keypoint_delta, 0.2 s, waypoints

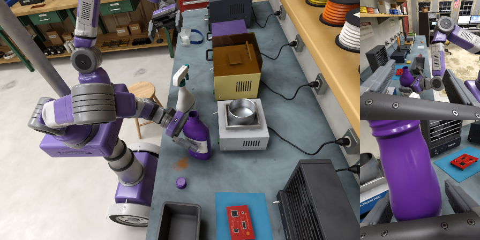R -28 635 449, 82 39 -41, -45 0 -89, 94. L -111 345 712, -5 12 -99, -98 20 7, 94. Camera 1635, -12 75 65, 99 16 0

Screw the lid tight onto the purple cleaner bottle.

R490499505500500500500500500 L500500500
